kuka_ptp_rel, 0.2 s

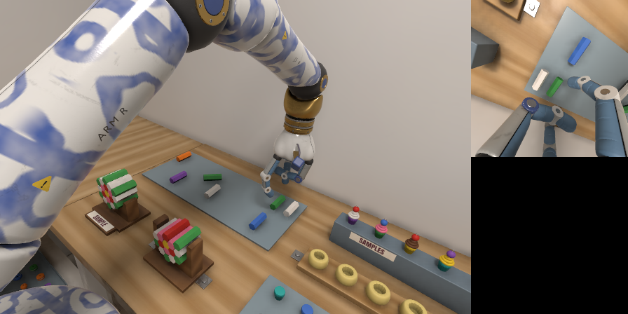R joints 12 44 0 73 0 63 -93, 609 -119 890, -2 0 -100, 17 99 0, 58, tips 0 28 102, 35 21 147, -36 21 147. Torso joints 482. Base. Camera 81 -240 1252, 79 39 -48, 47 -88 7

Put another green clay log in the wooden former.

PTP_REL {A1 0.11, A2 1.78, A3 0.06, A4 -1.61, A5 -0.04, A6 -0.17, A7 -0.04}
GRIP(58.0)
